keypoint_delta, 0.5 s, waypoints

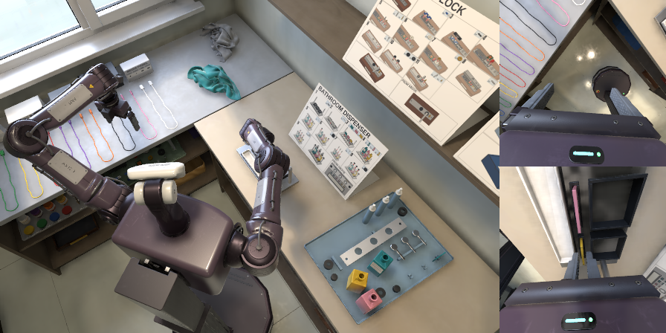R 22 1360 775, 18 94 -29, 86 0 52, 13. L -541 1038 833, 0 100 0, 94 0 -35, 110. Base. Camera 2190, -5 86 52, 100 6 0

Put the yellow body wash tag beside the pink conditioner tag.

R503477497493502503501501508 L500500500500500500500500500 B500500500
